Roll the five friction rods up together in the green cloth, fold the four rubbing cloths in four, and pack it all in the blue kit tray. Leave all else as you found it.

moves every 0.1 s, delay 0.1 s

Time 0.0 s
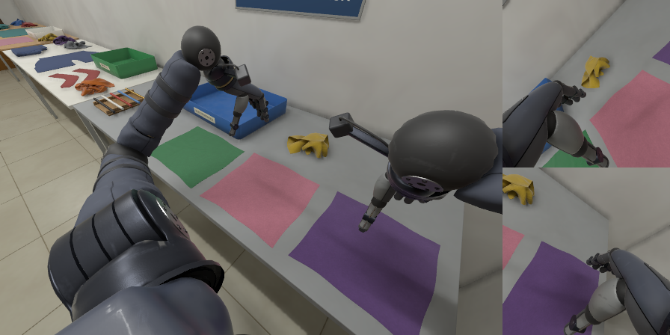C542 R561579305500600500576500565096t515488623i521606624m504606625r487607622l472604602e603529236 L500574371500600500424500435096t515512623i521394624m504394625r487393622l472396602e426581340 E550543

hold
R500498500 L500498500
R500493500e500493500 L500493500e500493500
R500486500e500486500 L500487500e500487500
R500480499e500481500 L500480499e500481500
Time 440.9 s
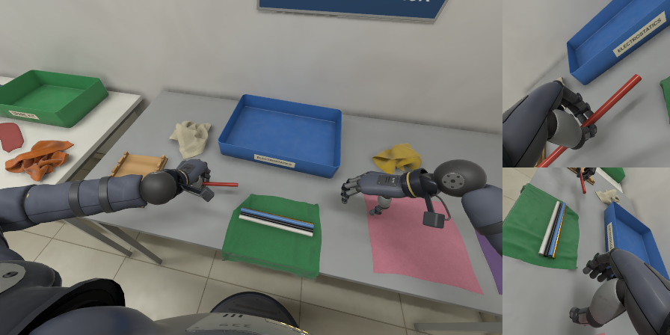C552 R577630316500600500415500553059t515509624i521584625m504584625r487584621l472587609e629592234 L466638337505598518476519405008t516466624i521442625m504444625r487448622l472446609e381584283 E510552

L537501474503501499500
L538501475503500500500e530532512
L539502476503500500500e535532512
L540501479503500499500e538532510
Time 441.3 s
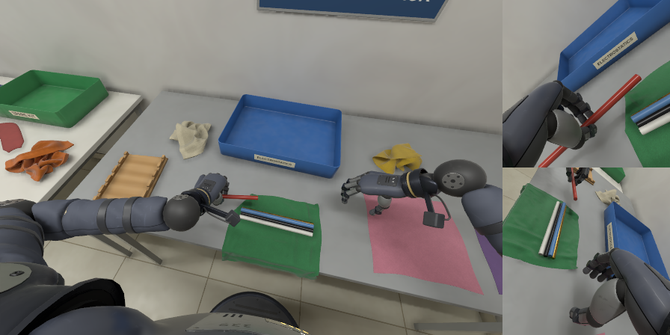C552 R577630316500600500415500553059t515509624i521584625m504584625r487584621l472587609e629592234 L482639326505597523475524406008t516466624i521442625m504444625r487448622l472446609e394599288 E510552

L541501481503500499500t499484495e541532508
L542502484503501499500e544529506
L543504486503502499500e544525505
L543507488503502499500e544522503
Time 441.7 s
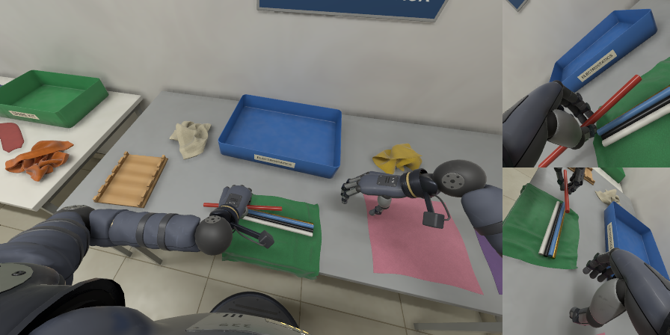C552 R577631316500600500415500553059t515509624i521584625m504584625r487584621l472587609e629592234 L501640318507596528475528407008t515466624i521442625m504444625r487447622l472446609e413611291 E510552

L542511490503502499500e541519500
L539515491503502499500e537515498
L529513493503501499500
L519508495502501499500
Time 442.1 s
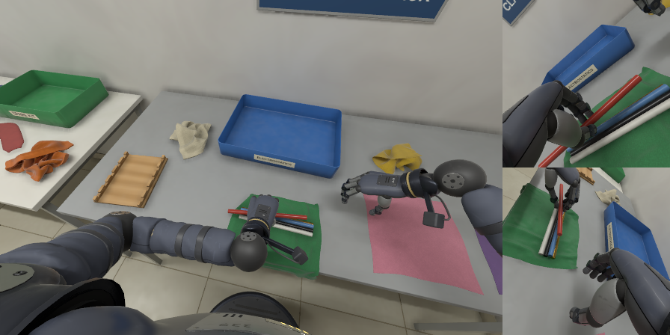C552 R577630316500600500415500553059t515509624i521584625m504584625r487584621l472587609e629592234 L518645314509594532473533410008t515466624i521442625m504444625r487447622l472446609e428618290 E510552

L509504498
hold
hold
hold
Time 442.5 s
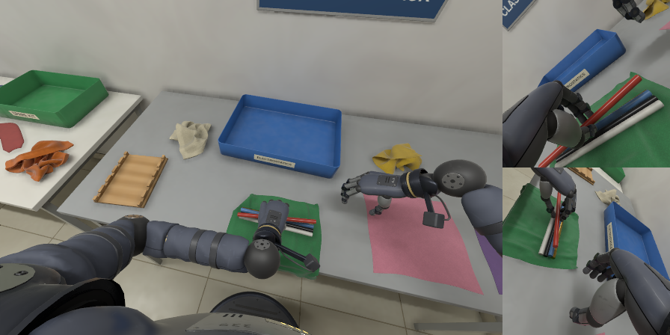C552 R577630316500600500415500553059t515509624i521584625m504584625r487584621l472587609e629592234 L522647314510594533473534410008t515466624i521442625m504444625r487447622l472446609e430619290 E510552

L500502499500501501500
L500505499500503502500
L501507499501504502500
L501508499501505502500
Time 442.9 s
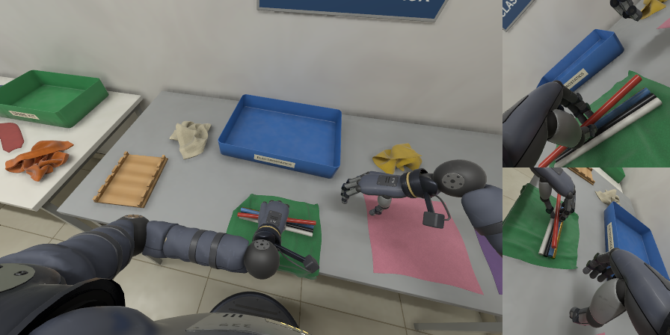C552 R577631316500600500415500553059t515509624i521584625m504584625r487584621l472587609e629592234 L522648313509594533469534411008t515466624i521442625m504444625r487447622l472446609e430619290 E510552

L500509499501505503500
L500509499501505503500
L501507499500504502500
L500504499500503501500
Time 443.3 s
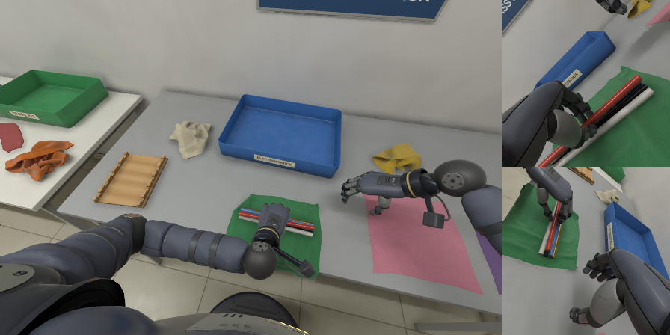C552 R577630316500600500415500553059t515509624i521584625m504584625r487584621l472587609e629592234 L522652313508594534462534414008t515466624i521442625m504444625r487447622l472446609e429618290 E510552

L500502499
hold
hold
Lt499492498i500505499m500501500r500501499
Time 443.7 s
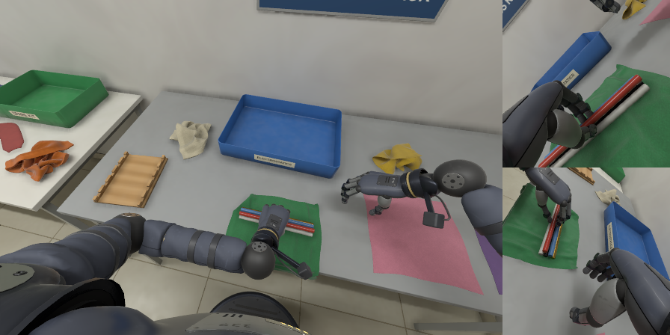C552 R577630316500600500415500553059t515509624i521584625m504584625r487584621l472587609e629592234 L522653313508594533460534415008t515466624i521442625m504444625r487447622l472446609e428618290 E510552

Lt500499500i500501500m500501500r500501500
Lt500501500i500499500m500499500r500498500l500498500
Lt500502500i500497500m500497500r500497500l500497500
Lt500503499i500496499m500496499r500495500l500495500
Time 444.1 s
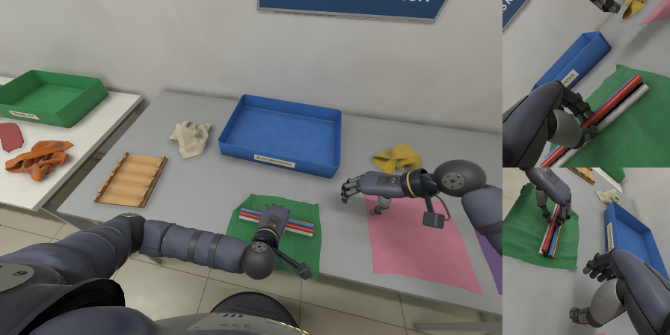C552 R577630316500600500415500553059t515509624i521584625m504584625r487584621l472587609e629592234 L522653313508594533460534415012t515468625i521440626m504442626r487446622l472444609e428618290 E510552

Lm500496500
Li500498500m500496500r500492500l500492500
hold
hold
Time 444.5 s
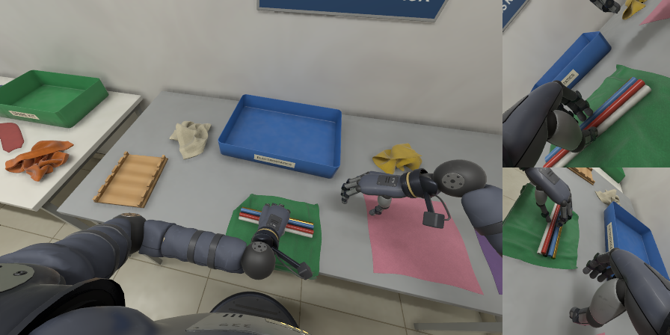C552 R577630316500600500415500553059t515509624i521584625m504584625r487584621l472587609e629592234 L522653313508594533460534415018t515470624i521436625m504437625r487438622l472436609e428618290 E510552

Lt500499501
hold
hold
hold
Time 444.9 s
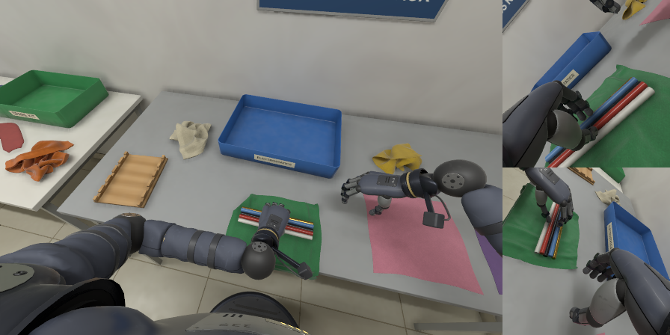C552 R577630316500600500415500553059t515509624i521584625m504584625r487584621l472587609e629592234 L522652313508594533460534415017t515469625i521436625m504437625r487436622l472434609e428618290 E510552

hold
Lt500501500
hold
R499500500 L500497500t499503500i500499500m500498500r501498500l500498500
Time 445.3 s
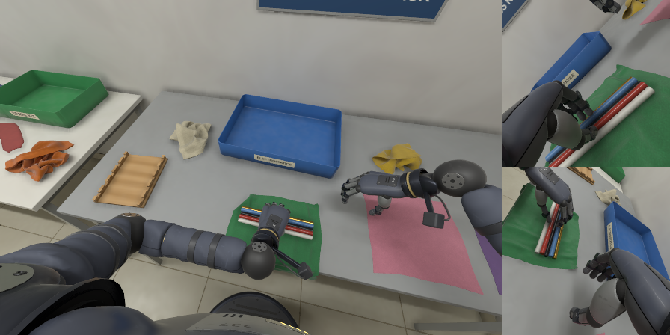C552 R577630316500600500415500553059t515509624i521584625m504584625r487584621l472587609e629592234 L522652313508594533460534415017t515469625i521436625m504437625r487436622l472434609e428618290 E510552

R498501501500498500500 L500485500t499504500e502496506
R495502503500496500500 L499476501499502501500t500505500i500496500m500496500r500496500l500496500e501492511
R492503505500495500500 L497477504497508502500t500503500i500497500e492486515
R490504505500495500500t500501500l500499500 L494483507495513503500t500503500i500496500m500496500r500496500l500496500
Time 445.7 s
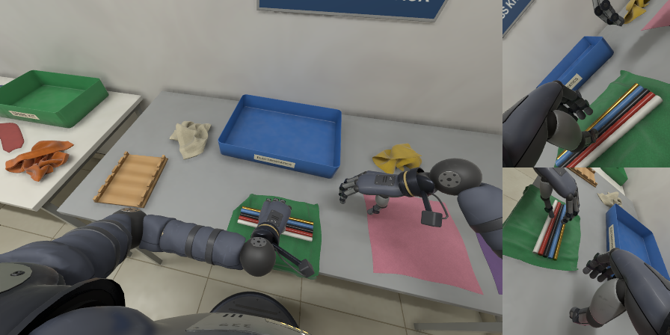C552 R575631317500600500413500549059t515509624i521584625m504584625r487584621l472587609e627594236 L522645313508595531455531416026t515474625i521433625m504433625r487432622l472431609e427614295 E510552

R489503506500495500500 L488487511494516503500i500497500
R488504506500496500500i500499500m500499500r500499500 L484490514494517503500t500504500i500496500m500496500r500496500l500496500
R488505505500496500500 L481492517494517503500
R487505505500496500500l500499500 L481493519494516503500t501504500i500496500m500496500r500496500l500496500
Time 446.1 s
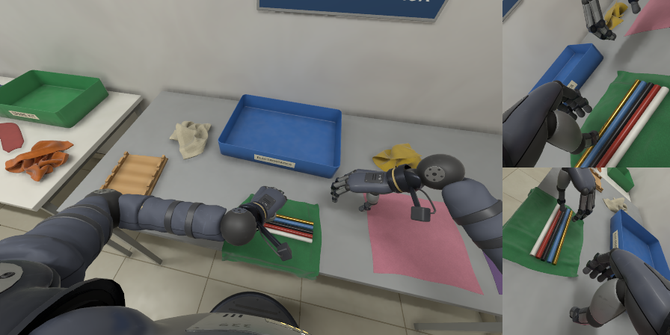C552 R570633320500600500410500543058t515510624i521583625m504583625r487584621l472586609e625597241 L516640319510597520434522428033t515477625i521429625m504429625r487428622l472426609e414602301 E510552

R488505506500496500500 L480495520494516503500e469461511
R489505506500495500500t500501500i500499500 L481496520494517503500t500504500i500496500m500496500r500496500l500496500
R489506505500495500500m500499500 L483497518493517503500
R489506505500496500500t500502500r500499500 L487498516494517503500t500504500i500497500m500497500r500497500l500496500
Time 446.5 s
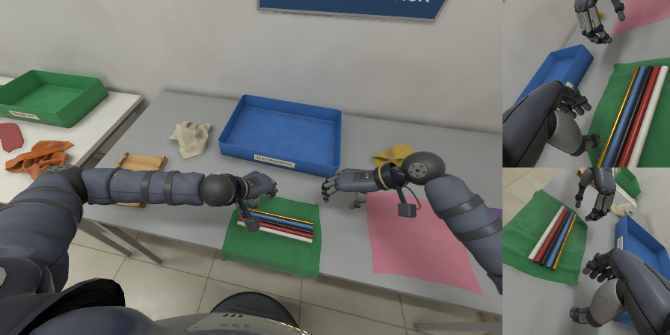C552 R565636322500600500407500537057t515511624i521583625m504583625r487584621l472585609e621600246 L508639326508599509417512445042t515481625i521425626m504424625r487424622l472422609e403586305 E510552

R490506504500496500500t500501500 L491499513496517503500i500498500m500498500
R491506504501496500500i500499500r500499500l500499500 L493500511497517503500t500503500i500497500m500497500r500498500
R492506505501496500500m500499500 L495502509498517503500i500498500m500498500
R492507505500497500500t500502500r500499500 L495503509499518502500t500502500i500498500m500498500r500498500l501498500
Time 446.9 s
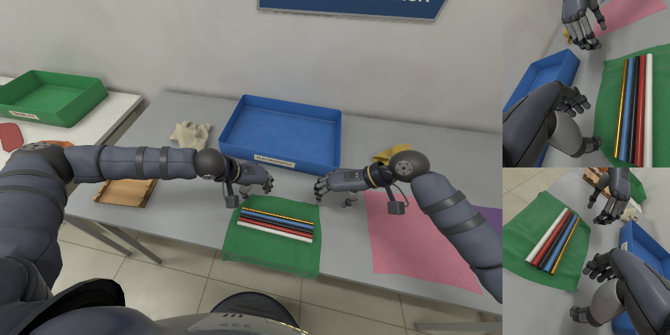C552 R561639324500600500405500531055t515511624i521582625m504582625r487583621l472584609e618602250 L504639331505600503406506467048t515485625i521422626m504421625r487421622l472420609e401576309 E510552

R491507505500497500500t500501500 L495505509499518502500
R492508505500496500500i500499500 L496506509500518502500t500502500i500498500m500498500r500498500l500498500
R492508504500496500500m500499500 L497507507500518502500r500498500
R493508504500497500500r500499500l500499500 L498508507499518502500t500502500i500498500m500498500r500498500l500498500
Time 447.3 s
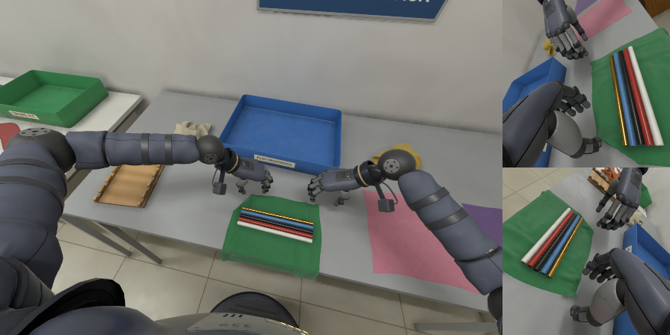C552 R557642326500600500403500526054t515512624i521581625m504581625r487582622l472584609e615604253 L502641335503600501400503494052t515487625i521420625m504419625r487419622l472417609e404572312 E510552

R493508504500497500500t500501500 L499509506499518503500e513502507
R494508504500497500500 L500509505500517502500t500502500r500498500e514503507
R496506503500497500500 L500508504500513501500i500499500m500499500r500499500
R497503502 L500506502500508501500
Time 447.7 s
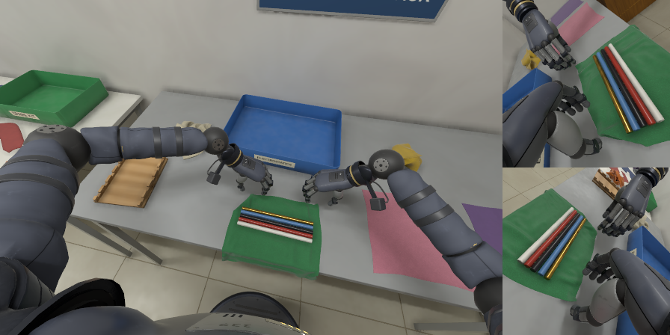C552 R555645328500600500402500521053t515513624i521581625m504581625r487581622l472583609e612605255 L502645338500600500402500517055t515488625i521418625m504418625r487417622l473416609e409573315 E510552

L500502501500504501500
R500500500
hold
hold
R500498498500504500500t500499500r500501500l500501500 L498498499500496500500i500499500m500499500r500499500l500499500
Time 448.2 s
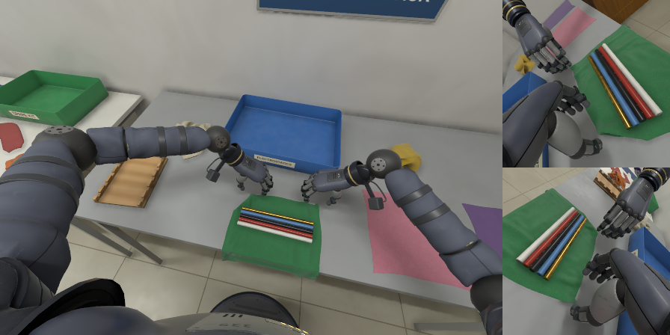C552 R554646328500600500402500521053t515513624i521581625m504581625r487581622l472583609e612606256 L502646338499600500402499521056t515489625i521418625m504418625r487417622l473415609e411574315 E510552

R499497496500509500500t500498500i500502500m500502500r500502500l500502500 L496496497500491500500t500502500i500498500m500498500r500498500l500498500
R499495495500513500500 L495495496500487500500
R498495494501515500500t500497500i500503500m500503500r500503500l500503500 L495495495500484500500t500503500i500498500m500498500r500498500l500498500
R498496493500517500500r500502500 L494496495500483500500l500499501
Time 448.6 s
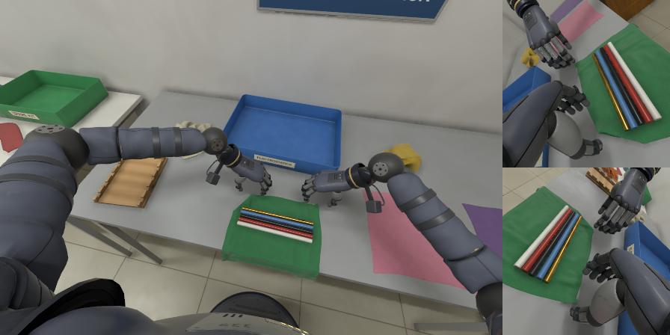C552 R554644327500600500406500535056t515512624i521583625m504582625r487583622l472585609e614606251 L500644337499600500400499506059t515490625i521416625m504416625r487416622l472413609e406571313 E510552

R498496493500517500500t500497500i500503500m500503500r500503500l501501500 L494496495501483500500t500502500i500498500m500498500r500498500l500498500
R498496493500517500500i500502500l500501500 L494497495500483500500i500498500
R498497493500517500500t500497500i500503500m500503500r500503500l501500500 L495497495500483499500t500502500i500497500m500498500r500497500l500499500
R498498493500517500500 L496498494500483500500i500498500r500498500
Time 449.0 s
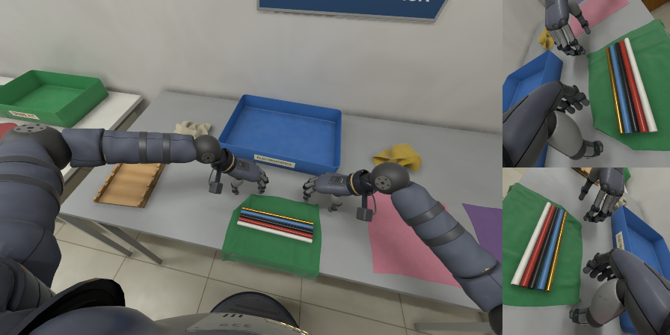C552 R553642324500600500419500558062t515509624i521586625m504586625r487586622l472587609e616607245 L498643335500600500402500481063t515492625i521414626m504414625r487414622l473414610e401570310 E510552

R498499493500516500500t500497500i500502500m500503500r500502500l500501500 L497498494500483500500t500502500i500498500m500498500r500498500l500495499e493504494
R498499492500516500500 L497499493500483500500m500498500l500497499e494506494
R498499492500517500500t500497500i500502500m500502500r500503500l500502500 L497500494500483500500t500503500i500498500m500497500r500498500l500497499
R497500492500517500500i500502500r500502500 L498500494500483500500m500498500
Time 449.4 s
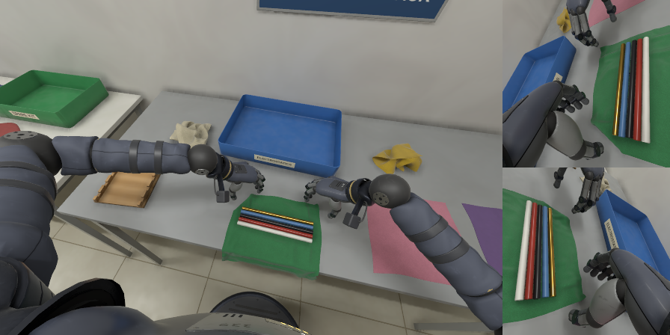C552 R553642320500600500436500576067t515506624i521588626m504589625r487588622l473589609e615609239 L496642332500600500410500457068t515494625i521412626m504412625r487411622l473409609e398573307 E510552

R497500492500517500500t500497500i500503500m500502500r500503500l500503499 L498500493500483500500t500503500i500498500m500498500r500497500l500498499
R497501492500517500500t500498500l500503499 L498501493500483500500
R497502492500517499500t500498500i500502500m500503500r500502500l500504499 L499501493500484500500t500502500i500498500m500498500r500498500l500498499
R496503492500516500500 L499502492500484500500i500498500
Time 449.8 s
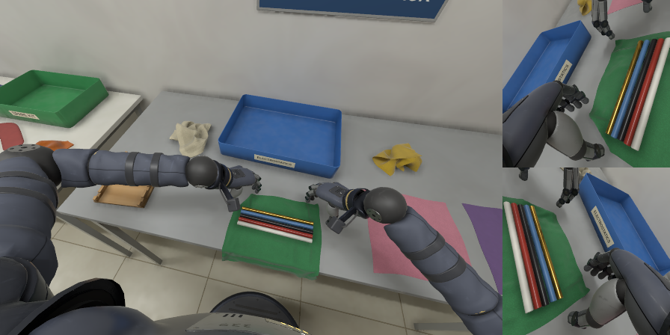C552 R551642317500600500458500591073t515503624i521591626m504591625r487592622l473592608e611614235 L495642329500600500424500435073t515497625i521410626m504409625r487408622l473410609e398579305 E510552

R496503491500516500500t500498500i500502500m500502500r500502500l500502499 L499504492500484500500t500502500i500497500m500497500r500498500l499495498
R496504491500517500500t500498500i500502500 L499505491500484500500m500498500
R495505491500517500500t500497500i500503500m500502500r500502500l499503499 L499505492500484500500t501502500i500498500m500498500r500497500l499495498
R494506491500516499500r500502500 L499505492500484500500
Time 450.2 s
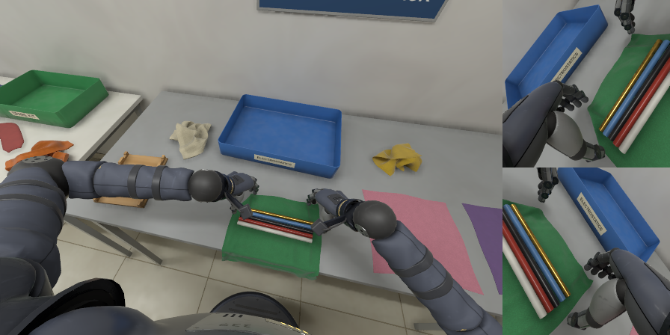C552 R550644313499600500482499598077t515500624i521593626m504593625r487594622l473593608e604620230 L495644326500600500442500419078t515499625i521407626m504407625r487406622l473408608e400586303 E510552

R494507491500516499500t500498500i500502500m500503500r500503500l499504498 L499506491500484500500t500503500i500498500m500498500r500498500l500496498e510513500
R494507490500517500500 L500507490500484500500t500502500
R494507490500516500500t500499500i500501500 L500508491500485501500i500498500m500498500r500499500
R496506493500512500500 L500506493500489501500
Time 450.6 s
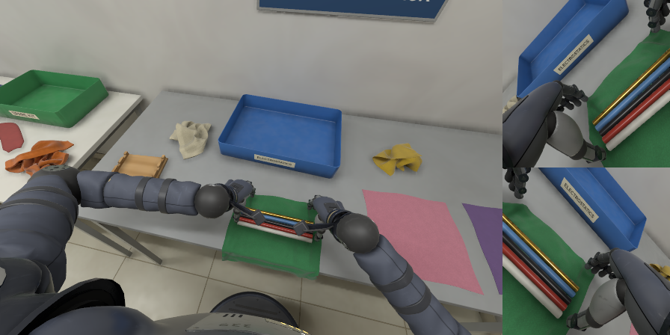C552 R547646309500600501507499600082t515498624i521596626m503596625r487597622l472594607e595625226 L495646322501600500463501407083t515502625i521404626m504405625r487404622l473407608e405592303 E510552

R497504496500508500500 L500504496500493500500l499496498
R499503497499504500500 L500502498500496500500
R499501499
L500500500
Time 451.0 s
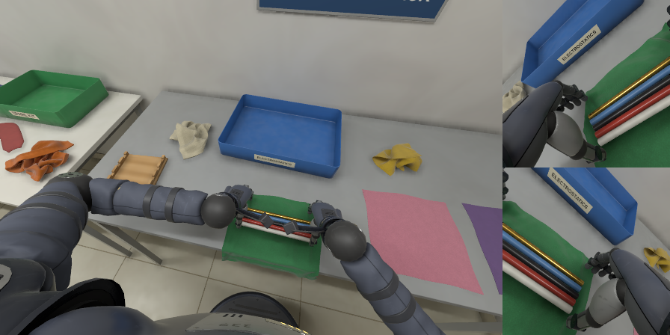C552 R546648307500600500518500598083t515498624i521596626m503596625r487597622l473594608e592627225 L495648320500600500473500404084t515502625i521403626m504404625r487404622l473406607e407595302 E510552

hold
hold
R500503500 L500503500
R500507500500500499500 L500507500
R500511500 L500511500i500501500
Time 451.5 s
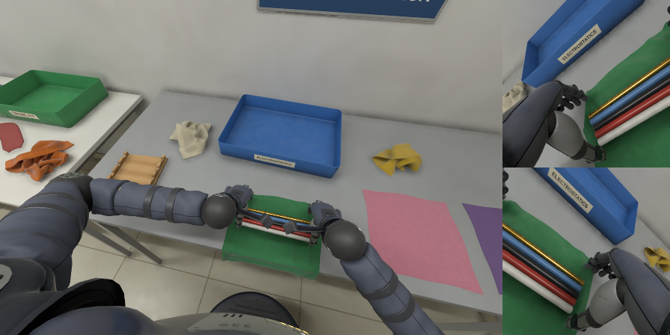C552 R546649307500600500517500598083t515498624i521596626m503596625r487597622l473594608e592627225 L495649320500600500472500404084t515502625i521403626m504404625r487404622l473406607e407595302 E510552

R500512500 L500512499
R501513500 L500513499
R500512500 L500513500i500499500l499497499
R500510500 L501510500i499500500
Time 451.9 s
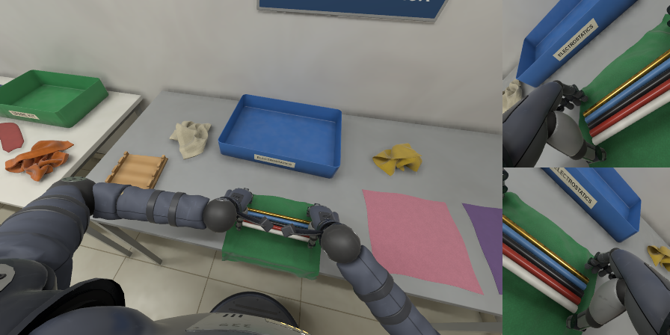C552 R546654308501600500517500598083t515498624i521596626m503596625r487597622l473594608e592627223 L494654320500600500472500404083t515502625i521404626m504404625r487404622l473406607e407597301 E510552

R500506500 L501506500
R500503500 L500503500i500501500
hold
hold
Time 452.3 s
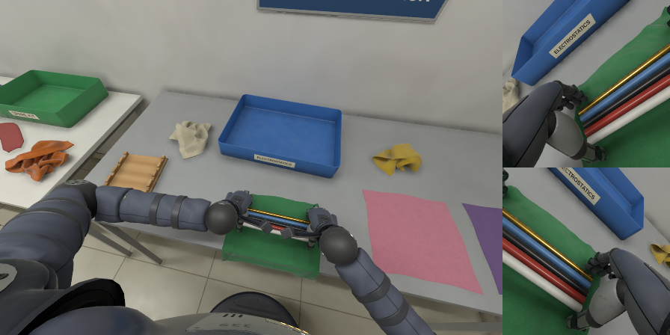C552 R546657308500600500517500598083t515498624i521596626m503596625r487597622l473594608e592627222 L495657320500600500472500404083t515502625i521404626m504404625r487404622l472403606e407598300 E510552

hold
Rt500505501i500498500m501499500r500494500l500499500 Lt500498500m500501500r500505500l500504502
R500499501t501515501i500493501m501496500 Lt500491501i500504500m500503500
Rt501525500i500488501m500493500 Lt500496500m500505500r500503500l500502501
R500500501t501525499i500487501m500492500r500498500l499501500 Lt500494500m500502500r500503500l500502501
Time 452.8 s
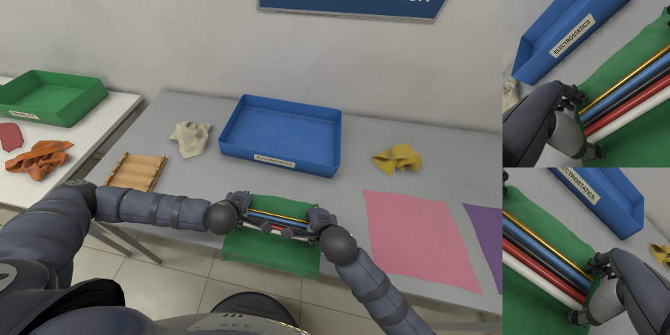C552 R546656308500600500517500598063t516512625i521589626m504592625r487591622l473589609e592627222 L495657320500600500472500404074t515497625i521408626m504407625r487408622l472407608e407598300 E510552

Rt501520497i500488499m500491499r500495500l499499500 Lt500501499i500502500m500503500
Rt500493499i500505499m500499500r500497500l499500500 L500500501499500501500t500499500r500505500l500504501
R501501501t499483499i500503499m499500500 L500500501t500490500i500506500m500505500r500504500l500504501
Rm500502500 Lt501479499i500511500m500507500r500504500l500503500
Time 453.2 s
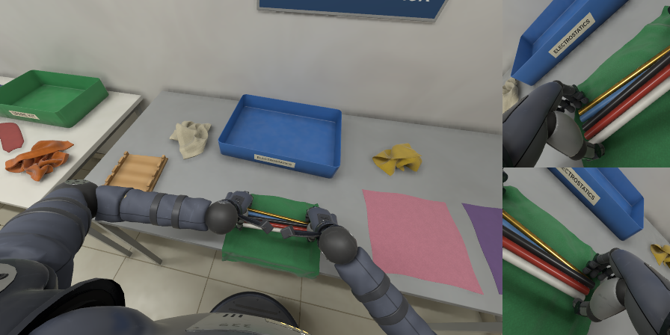C552 R546656308500600500517500598060t515513624i521589626m504587625r487588622l472589609e592627222 L495657321499600499472499404068t515494625i521411626m504410625r487413622l472411609e407598300 E510552

Rt500493500 Lt500500499i500501500m500503500r500499500l500499500
Rt500501500i500497500m500498500r500498500l500498500 Lt500499500i500503500m500504500r500505500l500505500
Rt501509500m500498500r500495500l500495500 Lt499508500i500499500m500501500r500501500l500501500
R500500501t501516499i500494500m500496500r500495500 Lt500501500i500503500m500503500r500503500l500502500
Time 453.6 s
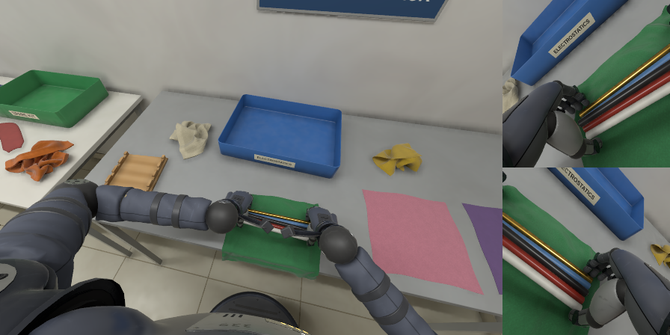C552 R547656308500600500517500598062t515509624i521586625m504586625r487585622l472586609e592627222 L495656321499600499472499404057t515488625i521416626m504415625r487416622l472415609e407598301 E510552

Rt501522498i500491500m500495500 Lt500497500i500501500m500501500r500504500l500503500
R500500501t501520497i500490499m500495499l500499500 Lt500490500i500503500m500502500
Rt499493501i500500499m500497500r500498500l500498500 Lt501484498i500506499m500503499l500503500
Rt499489501i500498500l500499500 L500499500500501500500t501478496i500511499m500507499r500503500l500503500
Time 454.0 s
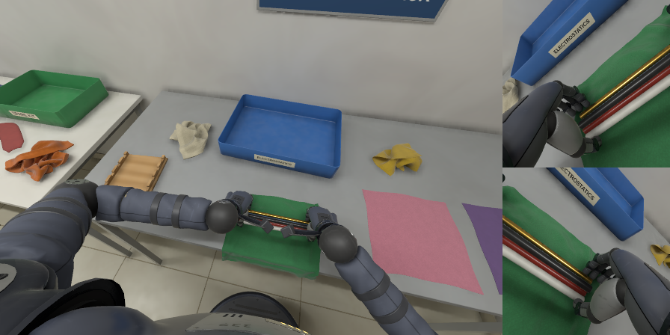C552 R547656309500600500517500598045t516522624i521582625m504582625r487582622l472583609e592627223 L495656321499600499472499404048t515481624i521419625m504418625r487420622l472418609e407598301 E510552

R500501501t499488501 Lt500506500i500501500m500502500r500499500l500499500
Rt500495500 L500500501t500510501
Rt501500500 Lt500512501i500501500m500500501
Lt500505500
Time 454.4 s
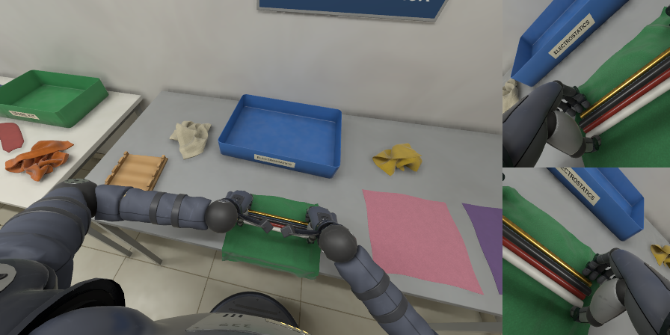C552 R547656309500600500517500598053t515511624i521580625m504580625r487581622l472583609e592627223 L495656321499600499472499404053t515488625i521419625m504420625r487419622l472417610e407598300 E510552

Rt500502500 Lt500500499
Lt500498500
hold
hold
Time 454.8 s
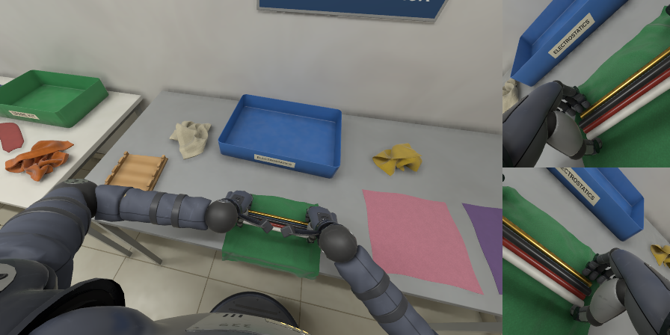C552 R547656309500600500517500598052t515513625i521580625m504580625r487581622l472583609e592627223 L495656321499600499472499404052t515487624i521420625m504420626r487419622l472417610e407598301 E510552

hold
Rr500499500l500499500 Lm500501500r500502500l500502500
Rt500506500i500497500m500499500r500498500l500498500 Lt500495500i500503500m500502500r500507500l500506500
Rt500502500i500498500m500498500 Lt501487498i500507499m500504499
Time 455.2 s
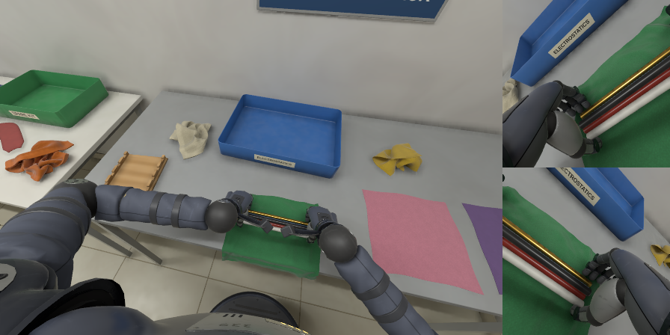C552 R547656309500600500517500598050t515514625i521579625m504580625r487580622l472582609e592627223 L495656321499600499472499404050t515486625i521421625m504421626r487422622l472420610e407598300 E510552

Rt500508499i500496500m500498500r500498500l500498500 Lt501484498i500509499m500505499l500505500
R500500501500500501500t501514498i500492499m500496500r500495500l500495500 Lt501485498i500509499m500505499r500503500l500504500
Rt501514498r500495500 L500500500500499500500t500499500i500501500m500501500r500501500l500501500
Rt501506499i500495499m500499499 Lt500502500i500502500m500501500r500497500l500496500
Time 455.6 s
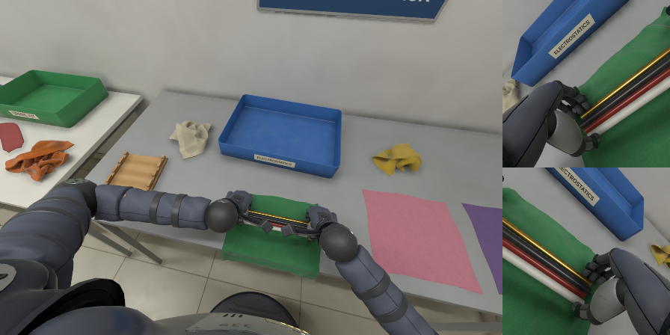C552 R547656309500600500517500598042t515519624i521577625m504577625r487575622l472577609e592627223 L495656321500600500472500404042t515480624i521423625m504423625r487427622l472425610e407598301 E510552

R500502501t501501500i500497500 L500503501500500500500t500499500i500501500r500501500l500501500
R500502501t501501500 L500503501t500494500i500503500m500502500
Ri500498500m500500501 Lt501491499i500503500
Rt501503500 L500502500
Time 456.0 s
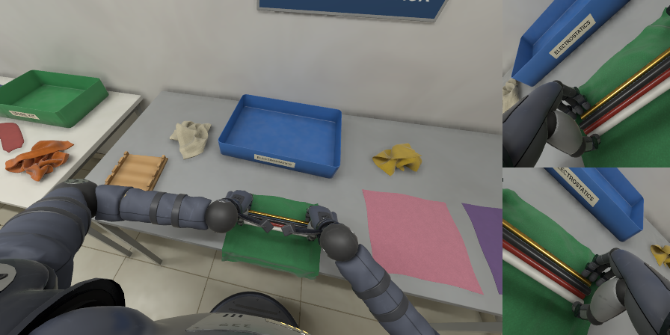C552 R547656309500600500517500598044t515518624i521577625m504577625r487574622l472577609e592627224 L495656321500600500472500404042t515481624i521423625m504424625r487428622l472426610e407598301 E510552

R500502501t501506499i500496499m500498500r500497500l500497500 Lt501493499
Ri500495500m500497500l500496500 Li500504499
R500502501 L500503501500499499500
Rr500499500
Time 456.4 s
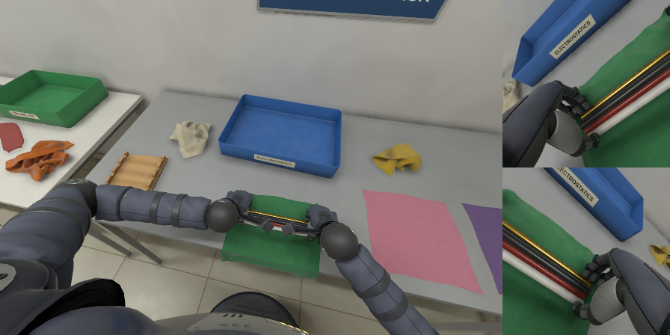C552 R547656310500600500517500598041t515519624i521575626m504576625r487571622l472573609e592627224 L495656321500600500473500404041t515480624i521424625m504424625r487428622l472426610e407598301 E510552

L500503500500500500500i500503500
Le501498502
Rt501505500
hold
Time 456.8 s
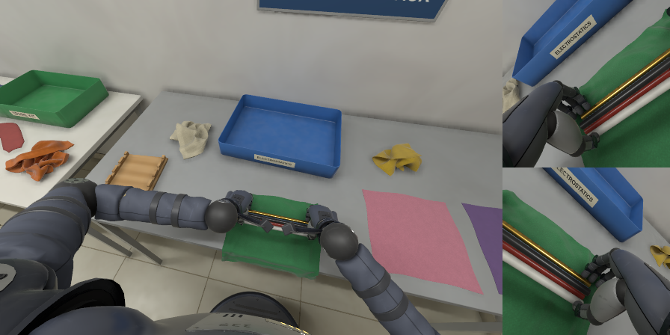C552 R547656310500600501517500598040t515520624i521575626m504575625r487571622l472573609e592627224 L495656321500600500473500404040t515479624i521424625m504424625r487428622l472426610e407597301 E510552

hold
hold
hold
R500504500t501502500i500498500 L500504501t501498500i500502500
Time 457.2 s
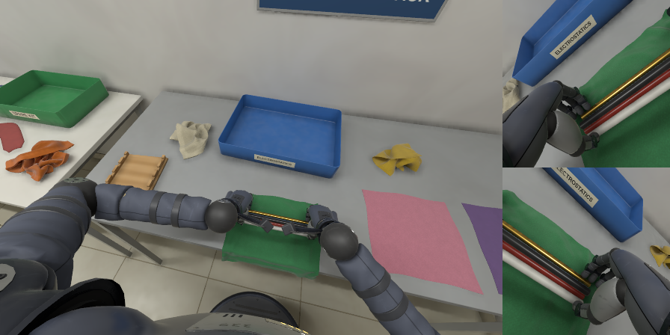C552 R547656310500600501517500598040t515520624i521575626m504575625r487571622l472573609e592627224 L495656321500600500473500404040t515479624i521424625m504424625r487428622l472426610e407597301 E510552

R500505500t500501500i500499500m500499500 L500505501t501500500i500501500m500501500
R499506500t500499500i500502500m500502500r500502500l500502500 L500506501t500501500i500498500m500498500r500498500l500498500
R499506500i500501500m500501500r500501500l500501500 L499506500i500499500m500499500r500499500l500499500
R500506500t501500500i500501500m500502500r500502500l500502500 L499506500t500499500i500499500m500498500r500498500l500498500
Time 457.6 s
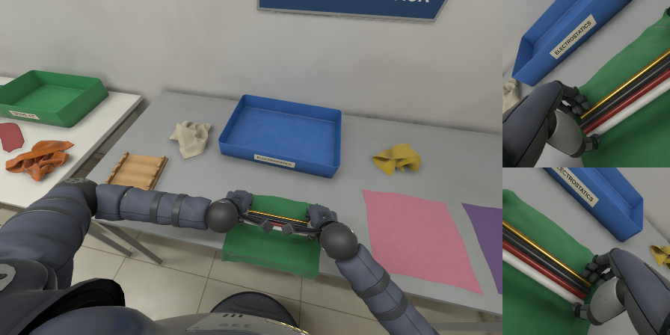C552 R547656310500600500517500598046t514516624i521578626m504577625r487572622l472574609e592627224 L495656321500600500473500404046t515483624i521421625m504422625r487427622l472425610e407597301 E510552

R500505499t500501500 L500505500t500499500
R500505499t500498500i500503500m500504500r500504500l500505500 L500505500t500501500i500498500m500497500r500496500l500496500
Ri500503500m500504500r500504500l500504500 Li500498500m500497500
Rm500504500 Li500498500m500496501
